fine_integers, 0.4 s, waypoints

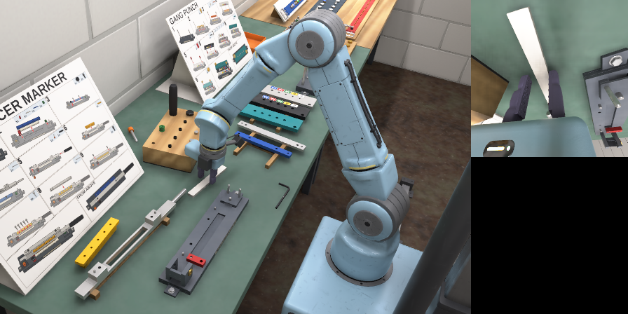R 485 -13 877, 0 0 -100, -99 17 0, 28. Base. Camera 85 862 1717, 28 -73 -62, -90 -42 9
48510,-1304,87718,20265,-23995,-52,2779,0,0,0

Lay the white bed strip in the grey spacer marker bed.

48505,-1308,87732,20264,-23996,82,0,0,-15,0
